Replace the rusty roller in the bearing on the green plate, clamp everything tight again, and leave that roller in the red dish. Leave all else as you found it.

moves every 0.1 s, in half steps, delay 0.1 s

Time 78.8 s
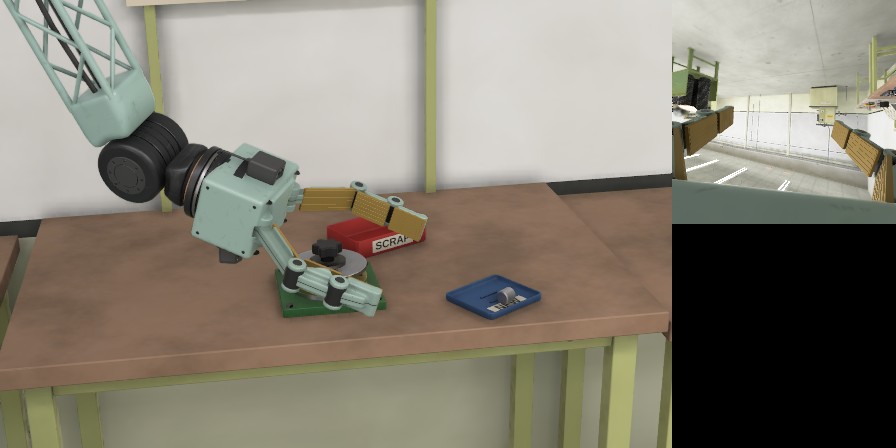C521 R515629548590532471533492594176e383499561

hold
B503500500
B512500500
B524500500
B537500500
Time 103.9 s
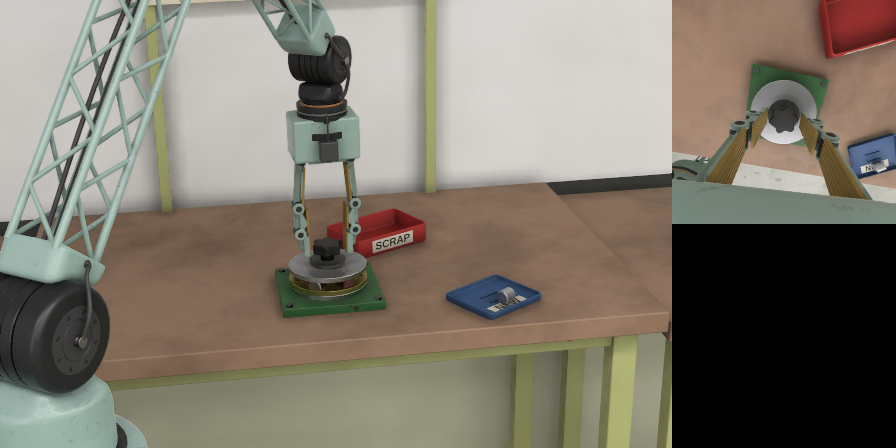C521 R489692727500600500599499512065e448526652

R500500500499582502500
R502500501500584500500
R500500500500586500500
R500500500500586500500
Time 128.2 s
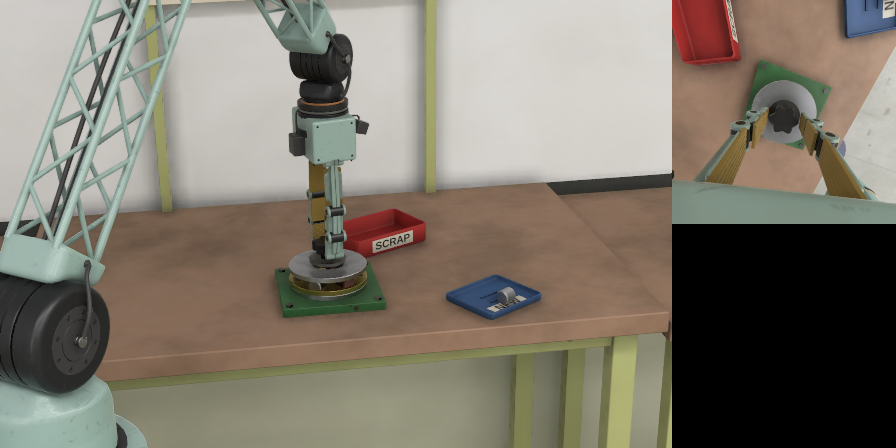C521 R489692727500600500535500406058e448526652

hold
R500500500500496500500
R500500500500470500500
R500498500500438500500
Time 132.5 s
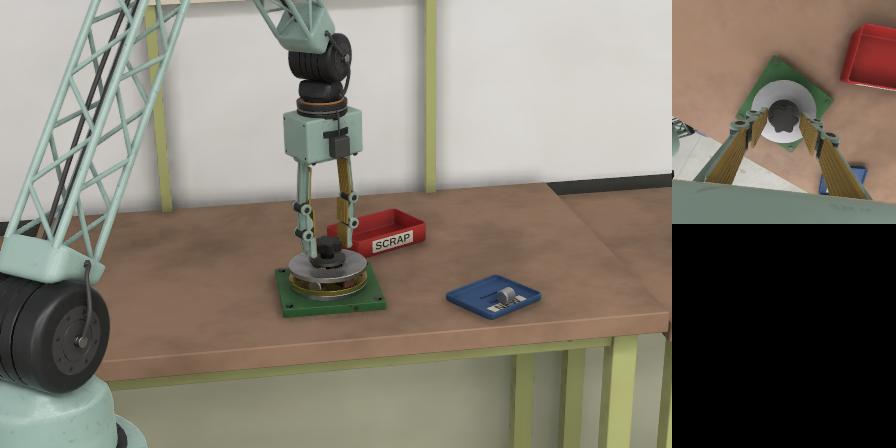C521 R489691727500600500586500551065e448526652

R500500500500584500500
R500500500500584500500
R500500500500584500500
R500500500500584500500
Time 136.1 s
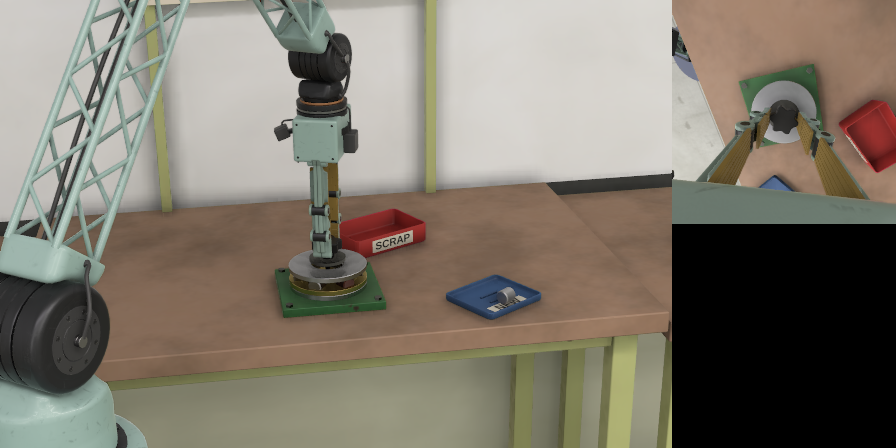C521 R489691727500600501514499599053e447525652

R502492501498438499500
R502492501498470499500
hold
hold
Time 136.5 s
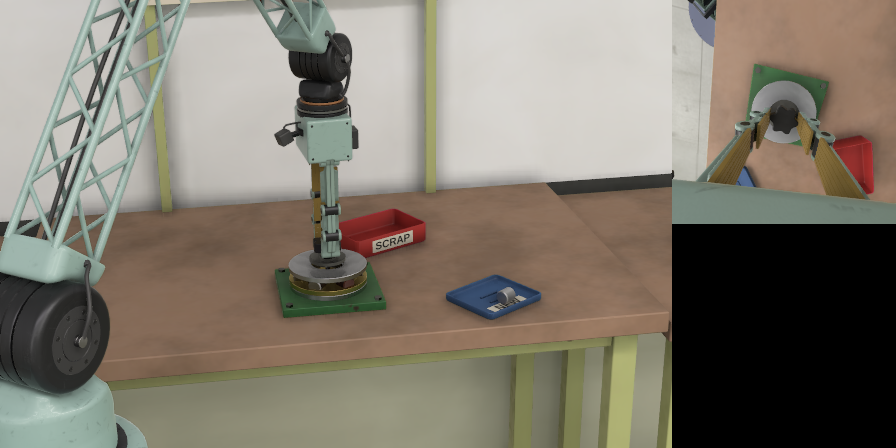C521 R489691727500600500478500597053e448525652

hold
R502496501
R502500501500502500512
hold
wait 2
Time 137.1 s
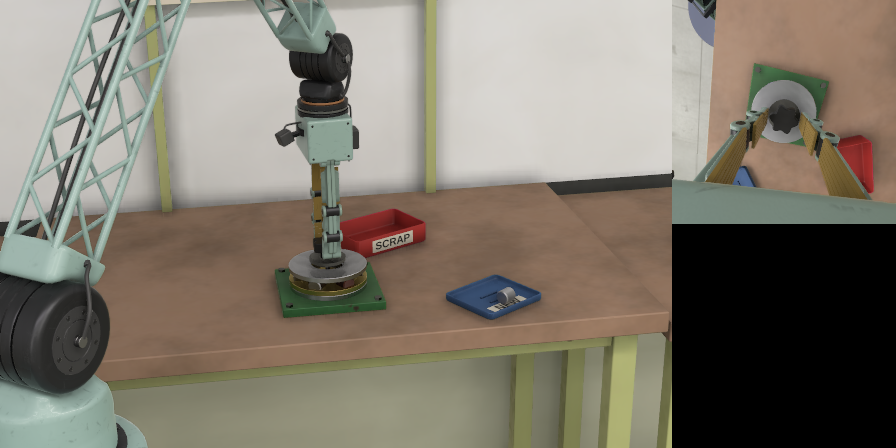C521 R490691727500600501478499598065e448525652

hold
hold
R500500500500534500500
R500500500500570500500
R500500500500586500500
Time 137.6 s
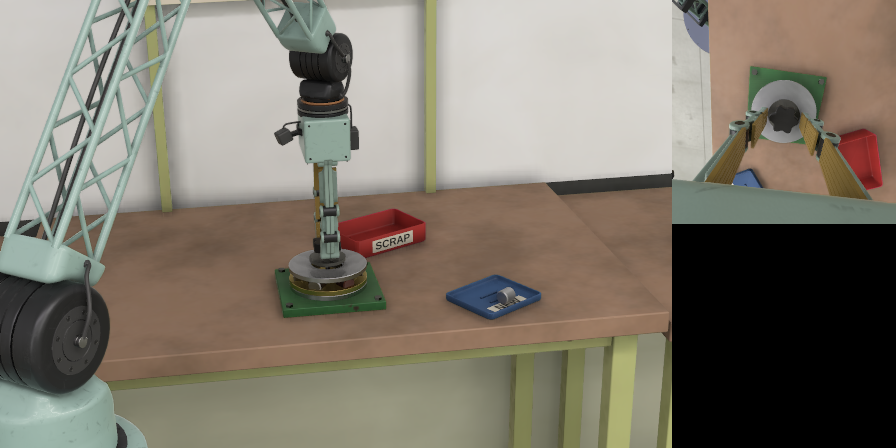C521 R489691727500600501494499600065e448525652

R500500500498586499500
R500500500498584499500
R500500500500584500500
R500500500500584500500
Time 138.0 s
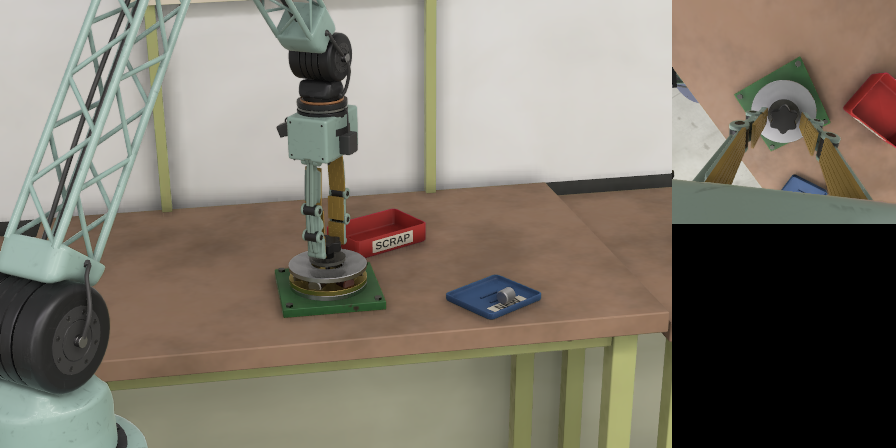C521 R490691727500600500548500588065e448526652

R500500500500584500500
R500500500500584500500
R501500498500584500500
R500500500500584500500
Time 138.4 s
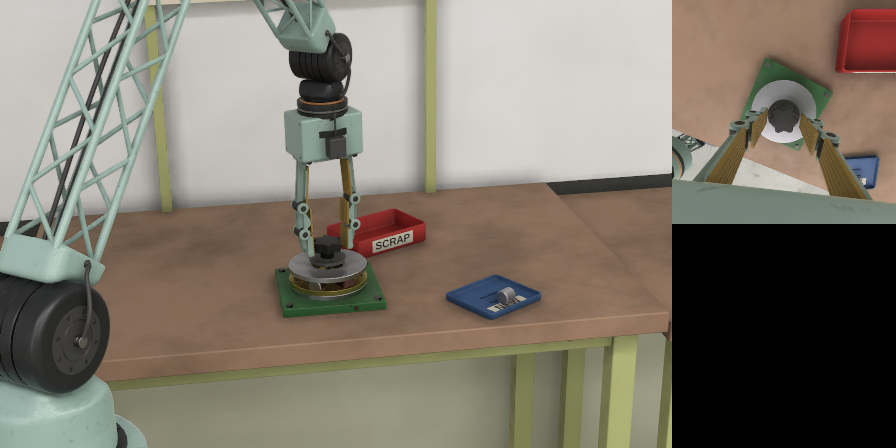C521 R490691727500600500593500537065e448526652

R499500502500586500500
R500500500500584500500
R500500500500584500500
R500500500500584500500
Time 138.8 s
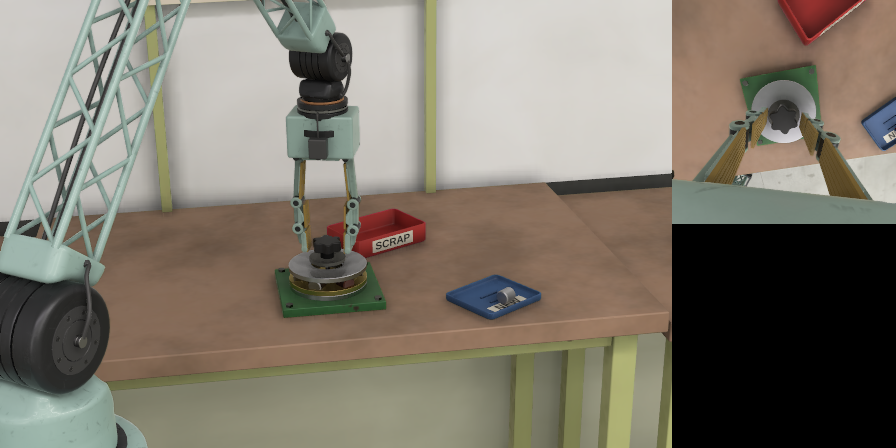C521 R490691727500600500597500475065e448526652

R500500500500584500500
R500500500500586500500
R500500500500586500500
R500500500500582500500
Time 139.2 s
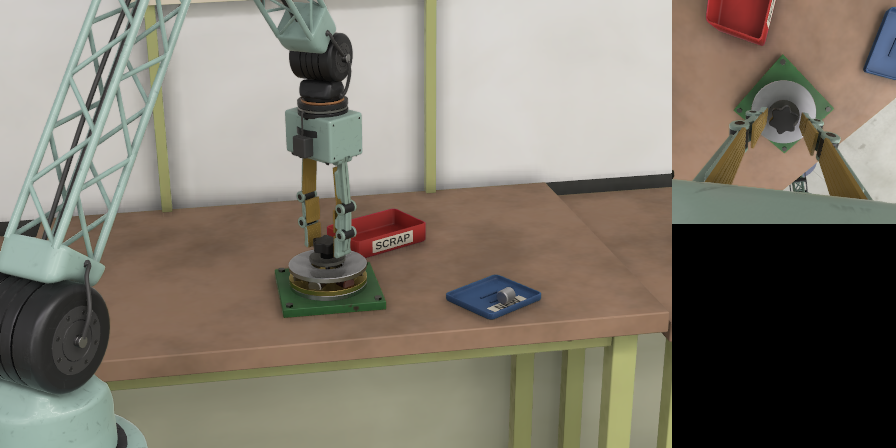C521 R490691727500600500563500423065e448526652

R500498500500556500500
R500500500
hold
R500500500500500500478
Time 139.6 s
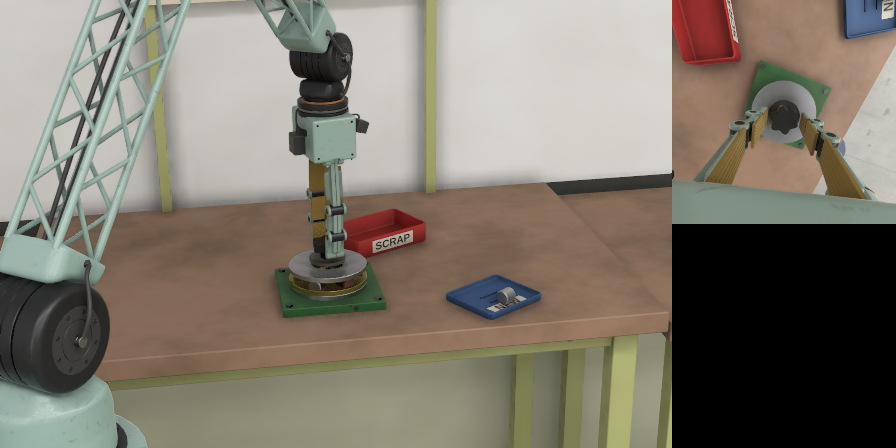C521 R490691727500600500535500406065e448526652

R500500500500500500500
hold
hold
hold
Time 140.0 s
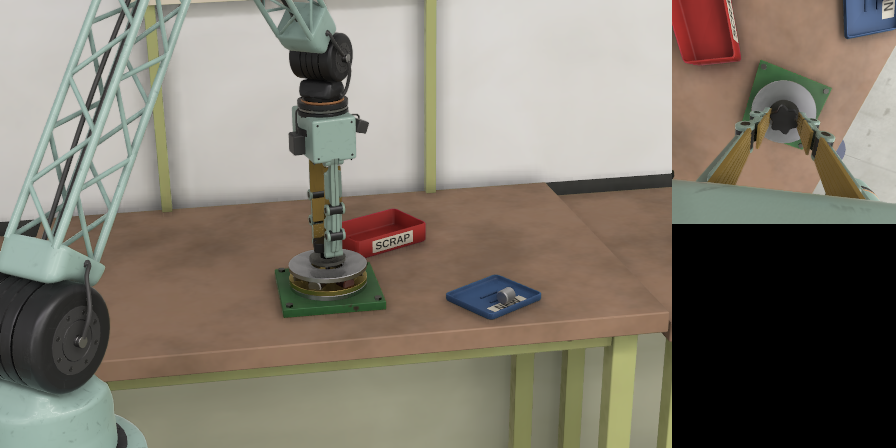C521 R489691727500600500535500406052e448526652

hold
R500500500500498500500
R500500500500472500500
R500500500500438500500
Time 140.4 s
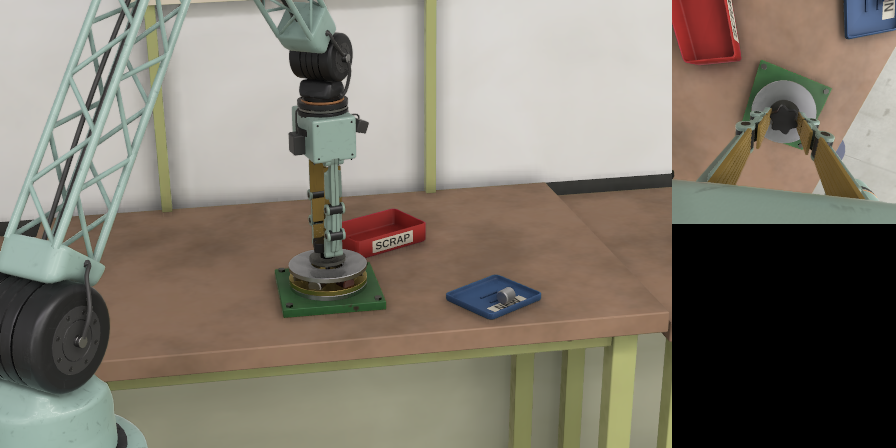C521 R489691727500600500537500407052e448526652

R500498500500418500500
R500498500500414500500
R501498498500416500500
R501498498500416500500
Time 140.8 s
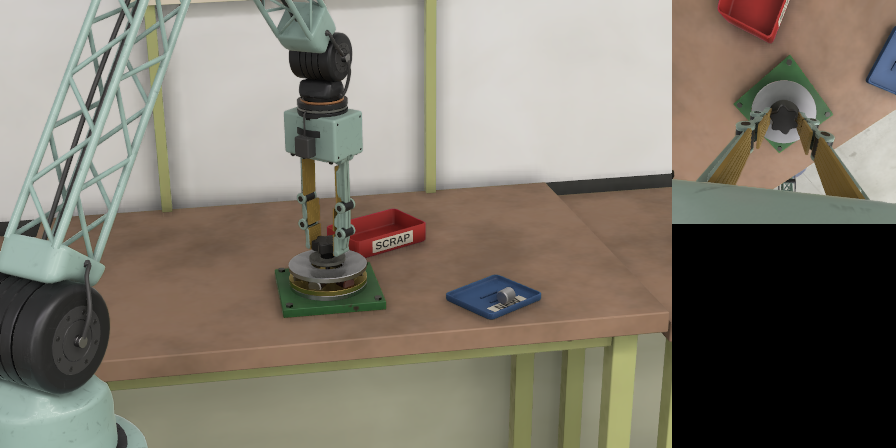C521 R489691727500600500582500443052e448526652

R501496498500416500500
R501496498500416500500
R501496498500416500500
R500496500500416500500
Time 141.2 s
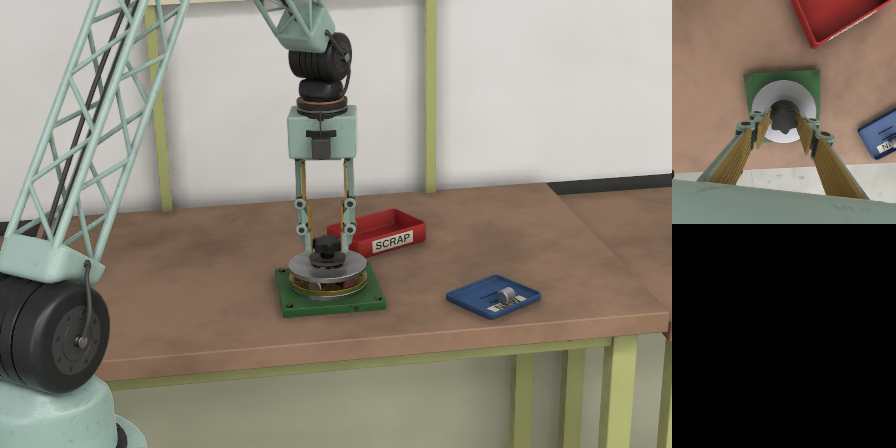C521 R489691727500600500600500502052e447525652

R500498500500414500500
R500498500500414500500
R500498500500416500500
R500498500500416500500
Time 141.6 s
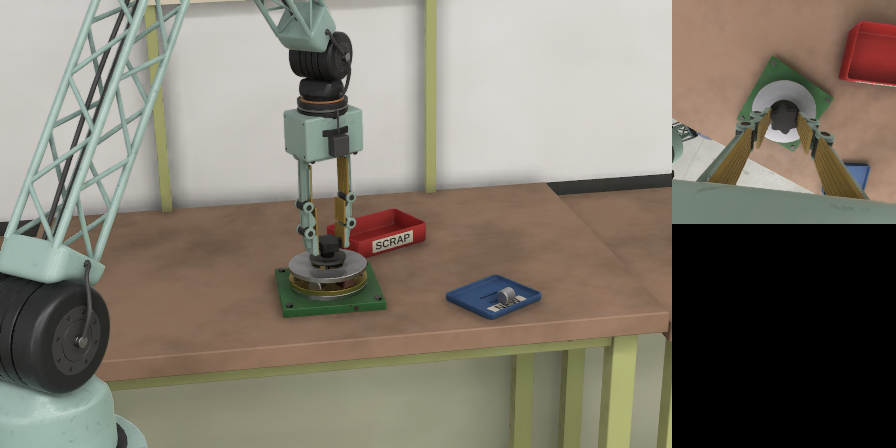C521 R489691727500600500580500560052e448525652

R500498500500416500500
R500498500500416500500
R500498500500416500500
R500498500500416500500
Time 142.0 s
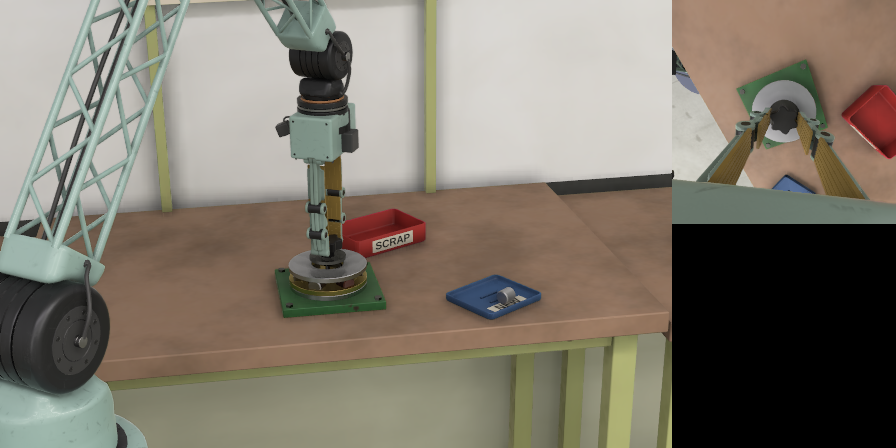C521 R489690727500600500530500595052e447525652

R500496500500416500500
R500498500500436500500
R500498500500470500500
hold
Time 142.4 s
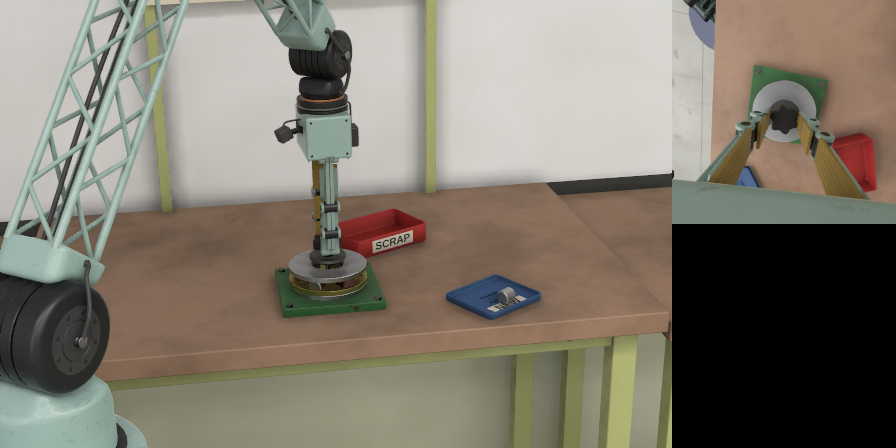C521 R489690727500600500479500598052e447525652

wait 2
R500496500
R500482500
R498466499
R480466497503508499500
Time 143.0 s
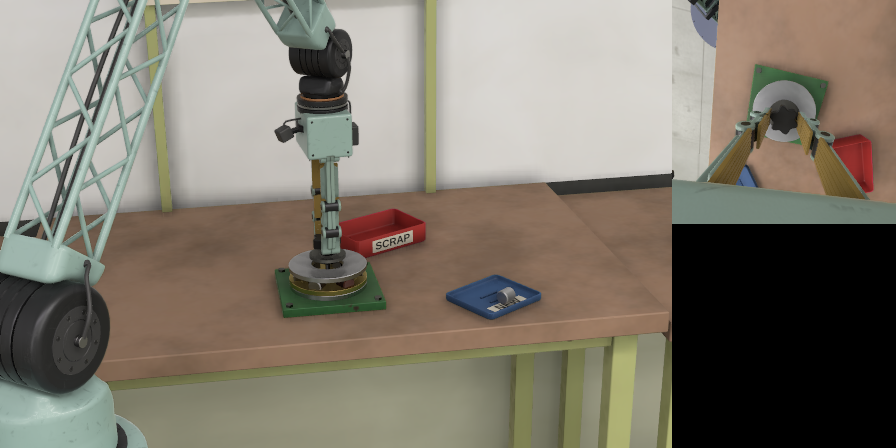C521 R489689727500600500478500598052e447525651

R459478495503520499500
R434494492503536499500
R421506489502546501500
R415518487501554503500
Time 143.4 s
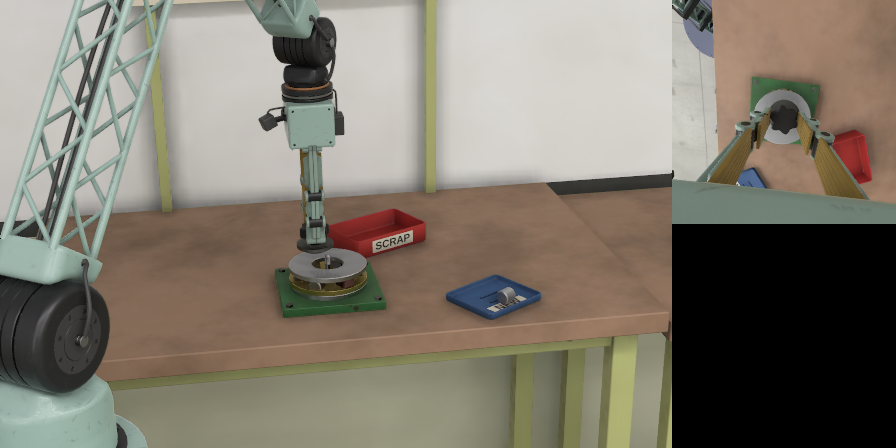C521 R482684726501600502493498600052e441520647

R417524488503560503500
R417532488502562505500
R416540490502562505500
R424550491498554506500
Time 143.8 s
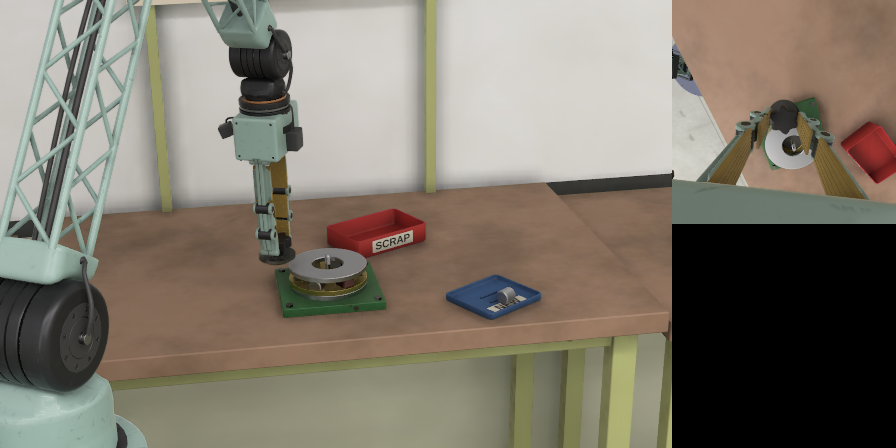C521 R466688724502600504529496596052e432518647

R435554491496544505500
R455554494496530505500
R475548497496518505500
R490538498496508505500
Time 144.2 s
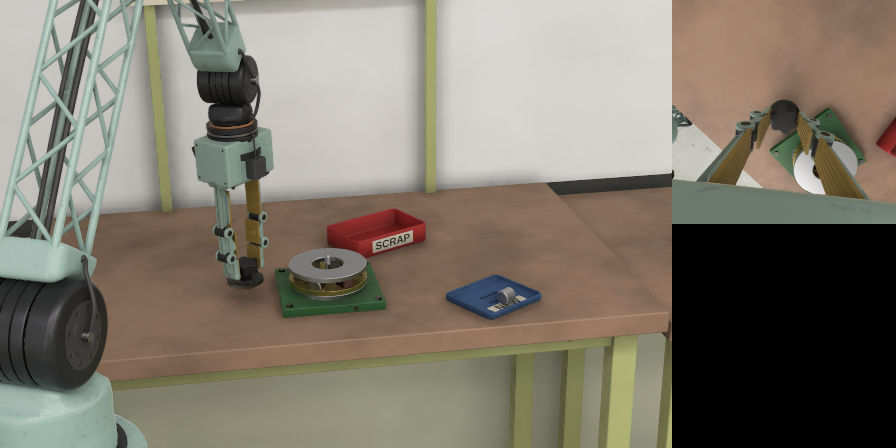C521 R450700722502600502563498577052e428521653

R498526499
R501514498
R502508501503500499513
R500502500
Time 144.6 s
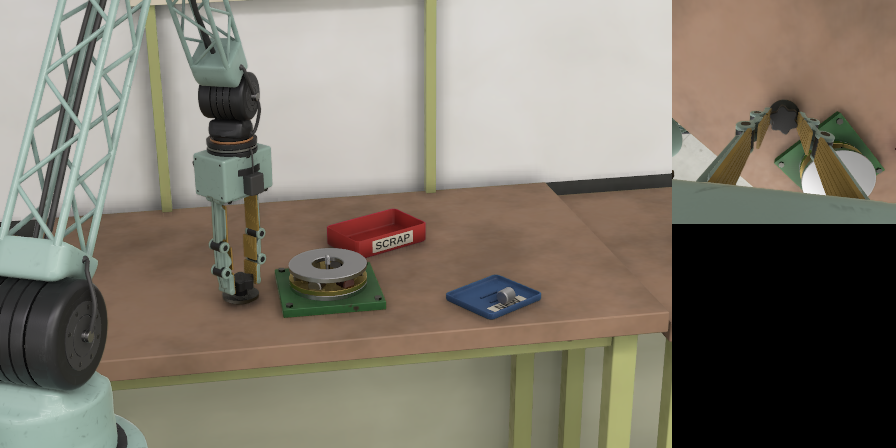C521 R449707722499600500566501575052e429524659

hold
hold
hold
hold
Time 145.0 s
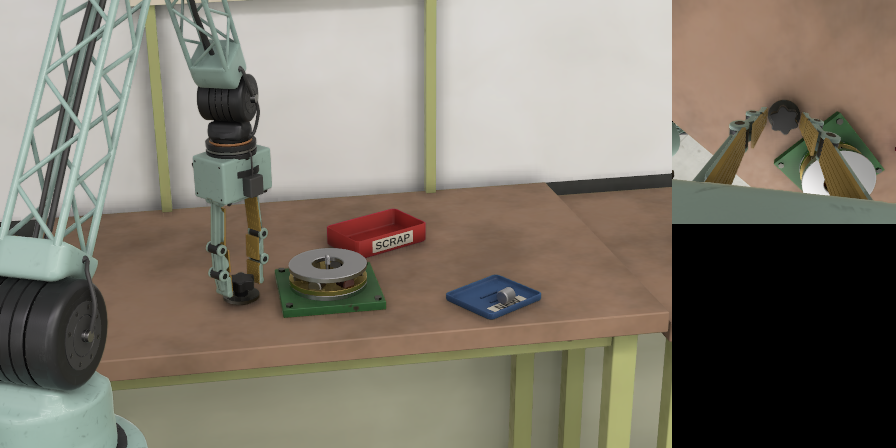C521 R449707722500600500566500575065e429524658

R500490500
R500480500
R500470500
R502468501500502500503
R512466502505510498500
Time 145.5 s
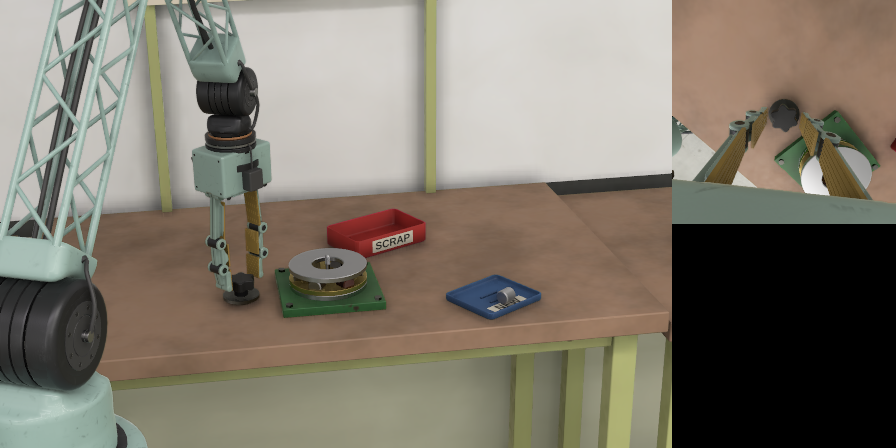C521 R449704722500600501566500575065e428522656

R525464503514522497527
R539468504523536496500
R550474508527548495536
R557482509529554496500
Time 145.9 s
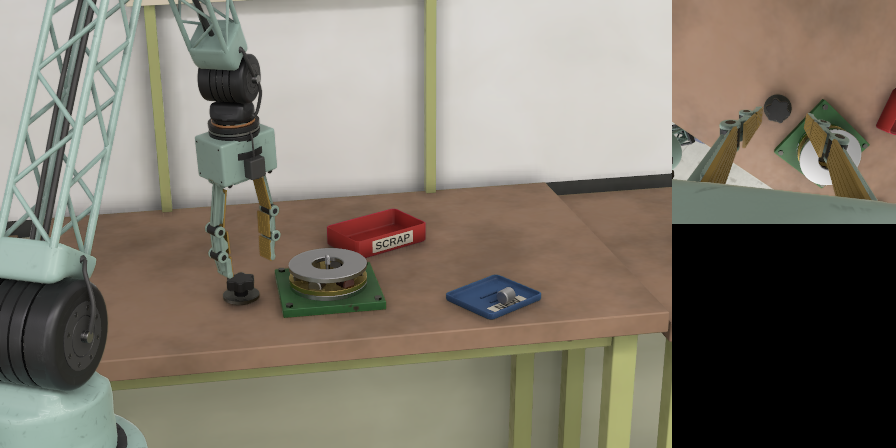C521 R454696722503600510577492564091e428517648

R558486511530554499529
R557490509532554499500
R554494510532554501532
R552496509533554504500
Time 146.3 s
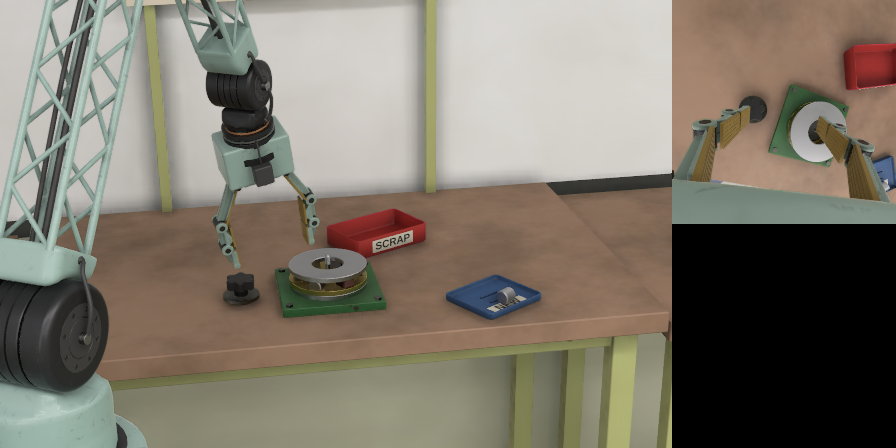C521 R466693724511595528595482526134e431514641

R555496508534554506518
R561498508533552508500
R564500505535550509500
R561502508533544510500
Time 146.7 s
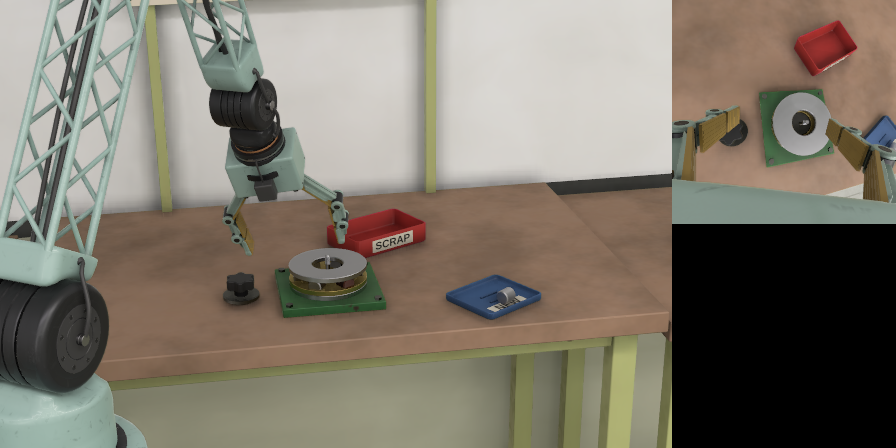C521 R477692726521588543597486483160e435514639

R555502508527538508500
R545504506519528505500
R531506503512518502500
R515504501506510500500
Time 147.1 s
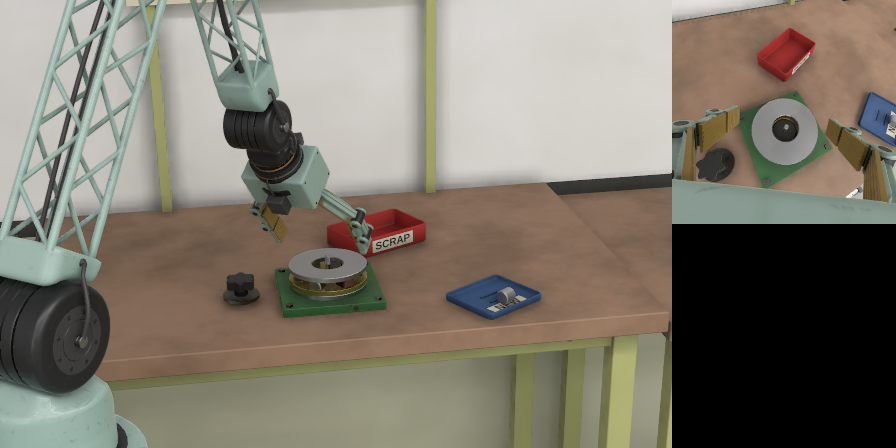C521 R488693728528580553589499455160e441517641

hold
hold
hold
R500516500
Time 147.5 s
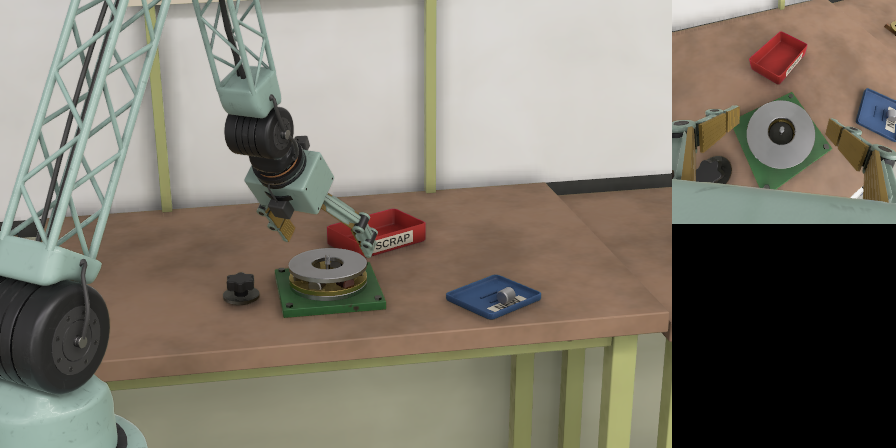C521 R490693728530579554587500451160e442518642

R500532500
R501538503
R500530500
R499518497
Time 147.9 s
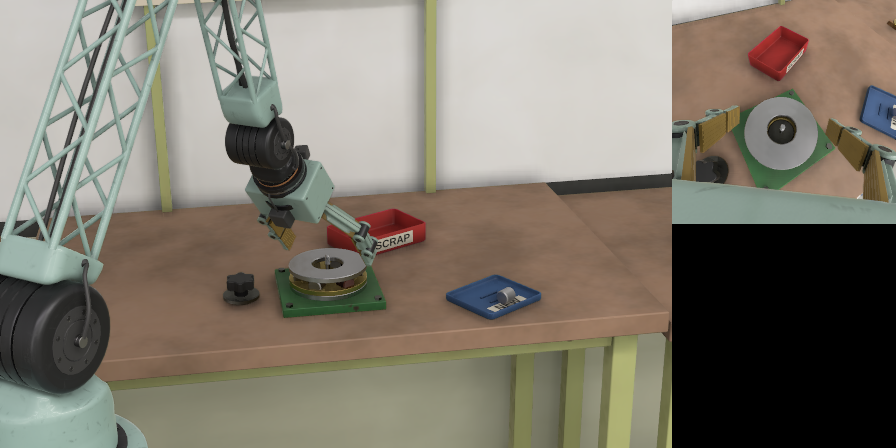C521 R490698728530579554587500451160e445521647

R498510499
hold
hold
R500500500500500500474
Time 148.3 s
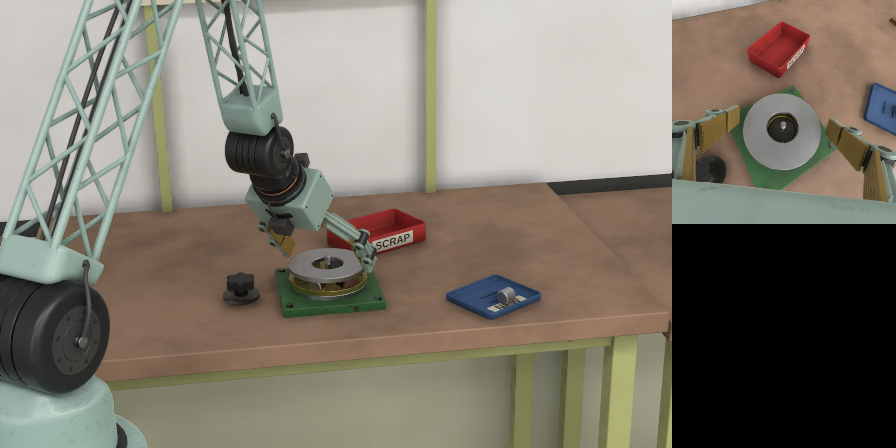C521 R490701728530579554587500451160e446523649

hold
hold
hold
hold
hold
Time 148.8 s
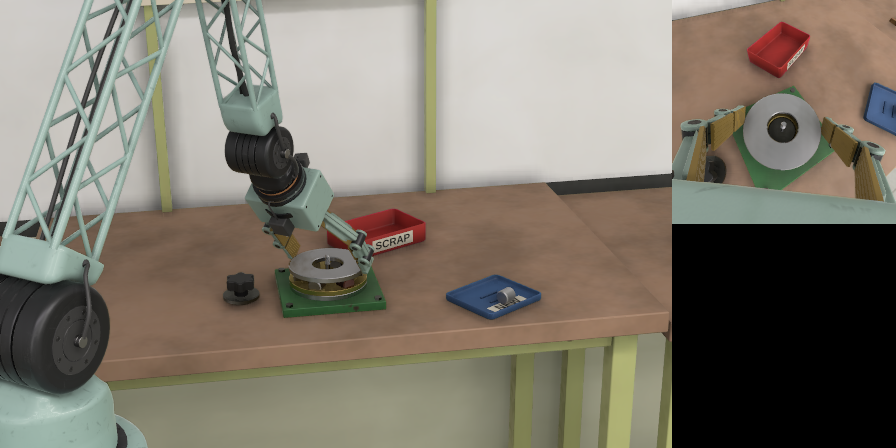C521 R490701728530578554587500451144e446523649

hold
hold
R500480500
R497460501
R485450511503496499500
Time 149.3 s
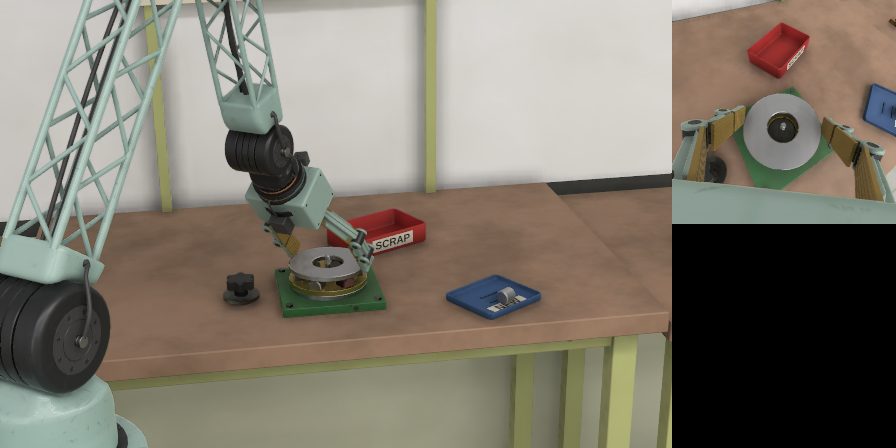C521 R490699728530579554587500451144e445522648

R467452524503494497500
R445470543505490498500
R424484555505486498500
R417498563504484500500
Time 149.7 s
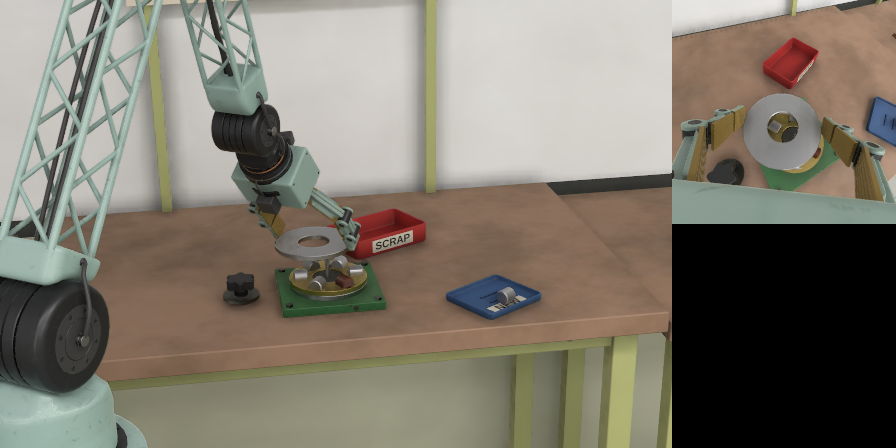C521 R482691735528577557590500456144e438518644

R413508566502482501500
R414512564502482501500
R417518563502482501500
R417526563501484503500
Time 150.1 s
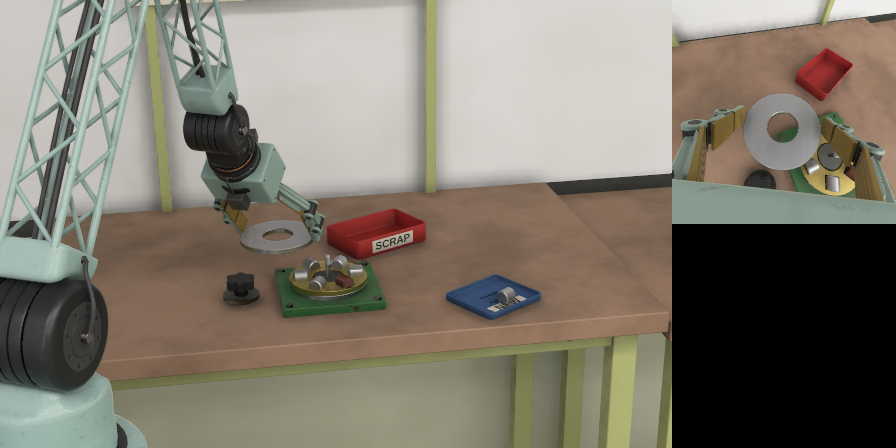C521 R464694748523576560594499466144e430520652

R420532560501484503500
R426544555499486502500
R437552547499488502500
R456552532497490503500
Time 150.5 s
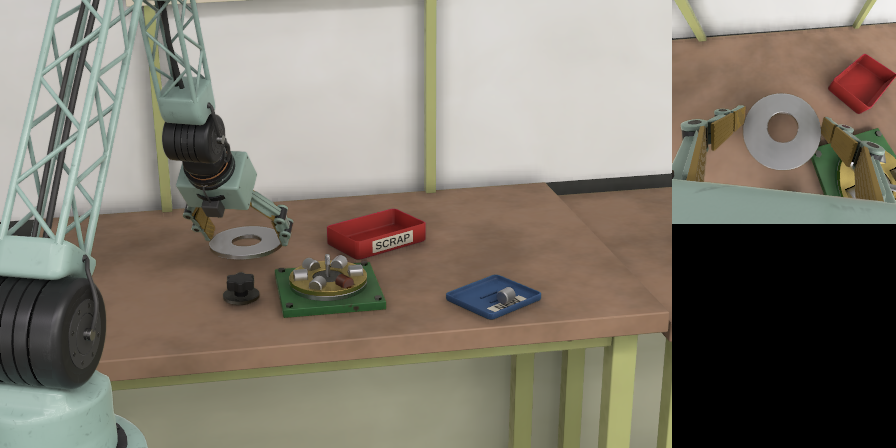C521 R448702761517577561597499475144e424527663

R474546518497494503500
R490536505
R498526499
R503514499
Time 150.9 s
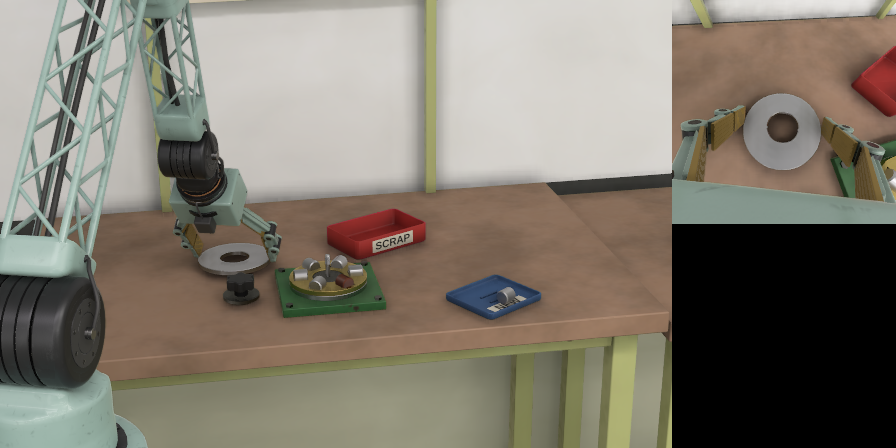C521 R443712764514578561598500478144e423534673

R501506498499500502516
R500502500
R501502498498500499500
hold
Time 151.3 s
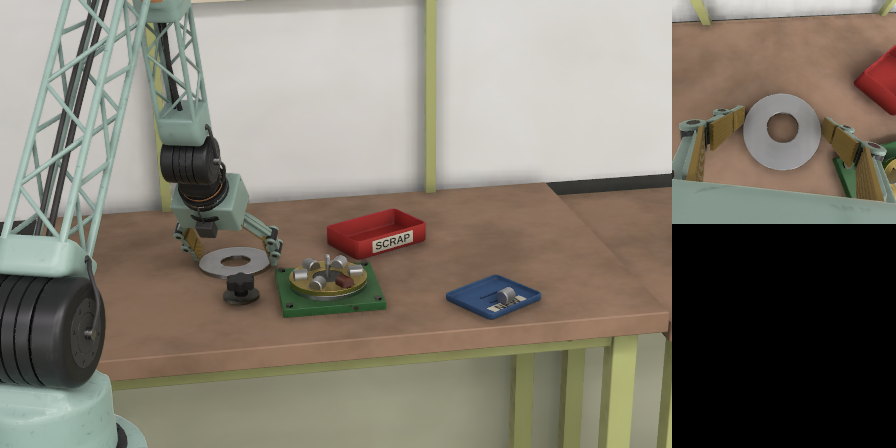C521 R443714764513578561598500478146e423536675

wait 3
R500500500
hold
hold
R500486500
R500470500
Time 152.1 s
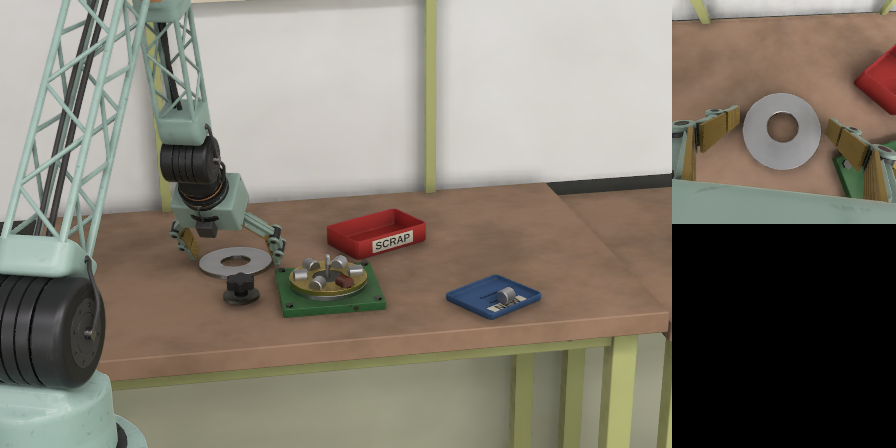C521 R443714764513579560598500478160e423536675

R503452497503502499500
R509438493507504498500
R520426482509508499500
R535416468509514499471
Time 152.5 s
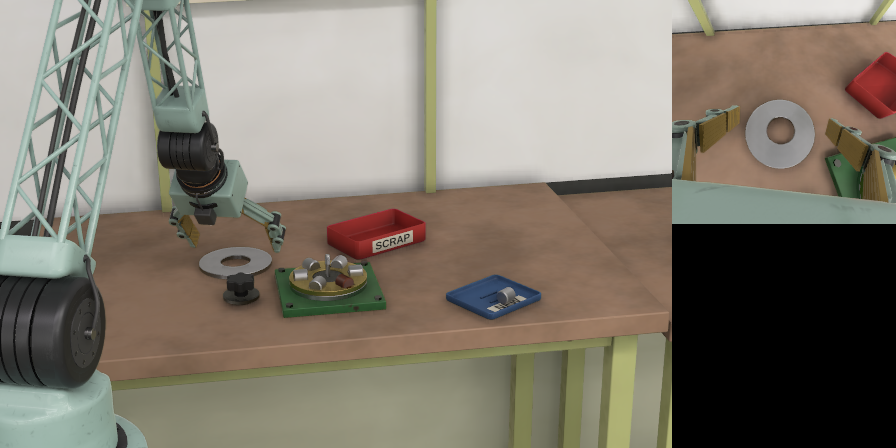C521 R444705764515577562597500477160e422530668

R551422455507520498500
R564436445503524499460
R573452436503528499460
R579464432500532500460
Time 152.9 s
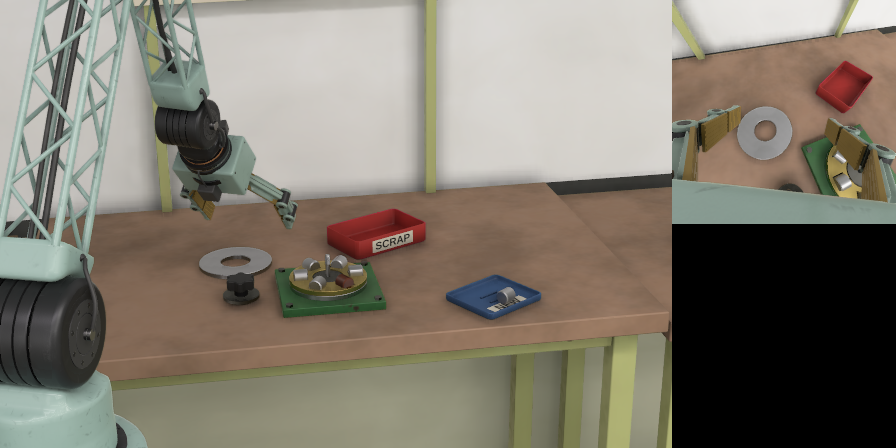C521 R453689755523574563594501465151e422519653

R583476429498534499460
R585484427497534501460
R584496425496536500460
R583504427496536500460
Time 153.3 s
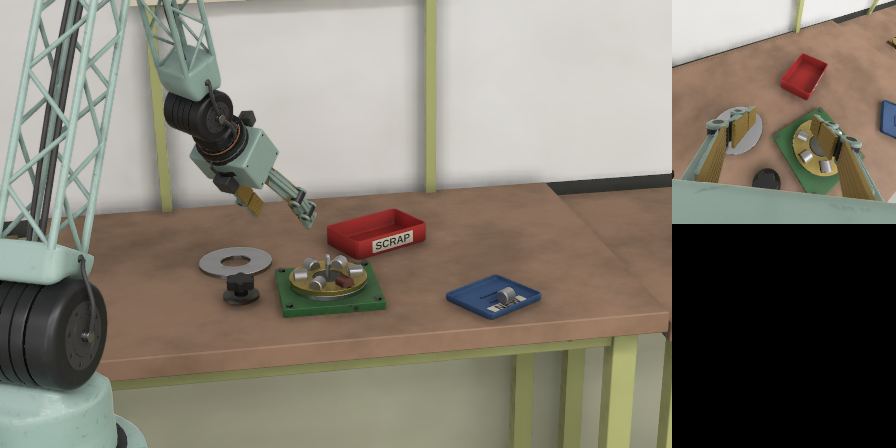C521 R470683740535574557584503446101e425514642

R583516427494536500460
R583526427493534502461
R572536435490530503500
R558542447490526503500
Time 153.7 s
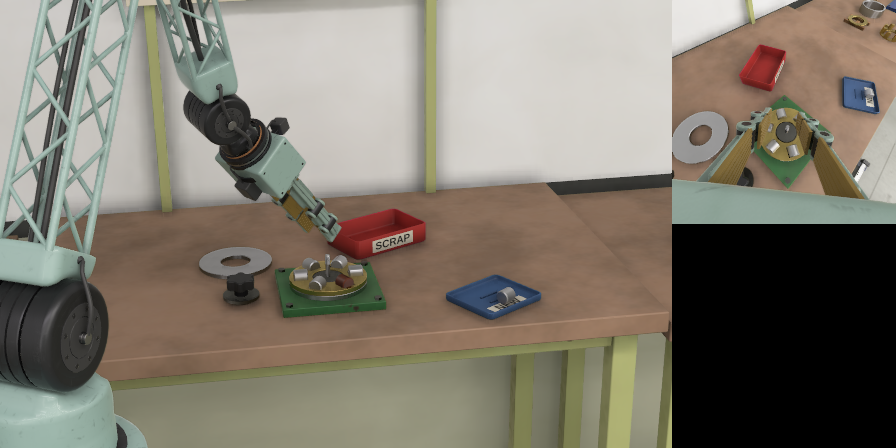C521 R487684725545577546569503427043e430513639

R539540465491518501500
R524534477494512500500
R511520489
hold
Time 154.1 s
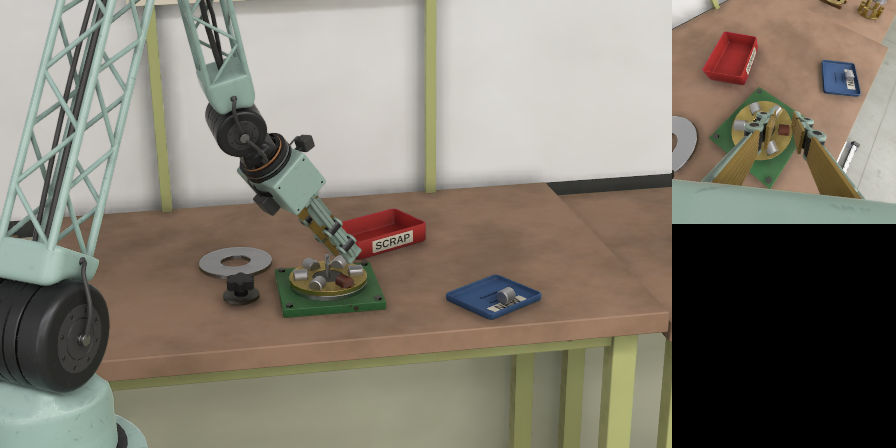C521 R496692717548580537559501419033e435516643

hold
R500500500498500499500
hold
hold
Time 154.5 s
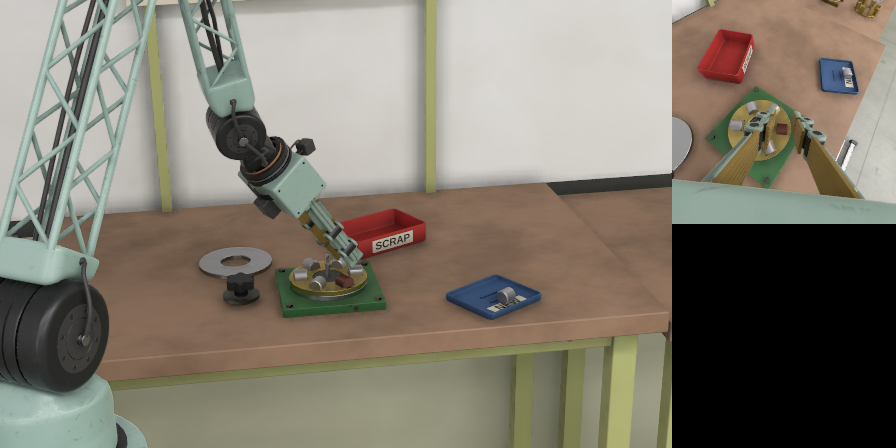C521 R497693716549580535558500419033e436517644

R500522500500498500500
R502542501500496500500
R504548501
R501534498500498500500
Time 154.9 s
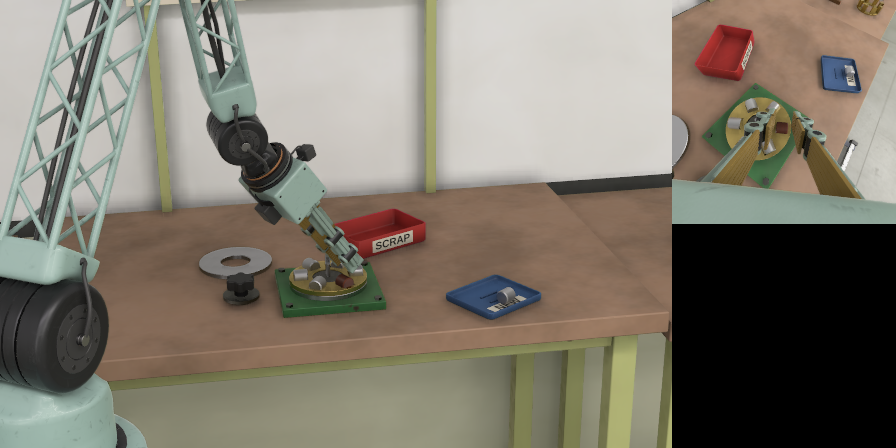C521 R497697716548580536559500419033e438519647

R499520497
R500510500
R500504500
hold
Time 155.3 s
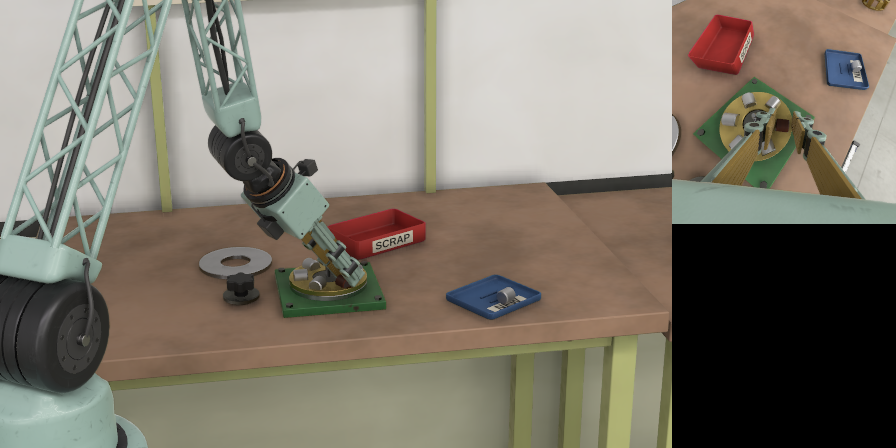C521 R497702716548580536560500420033e440523652

R500500500500500500484
hold
hold
hold
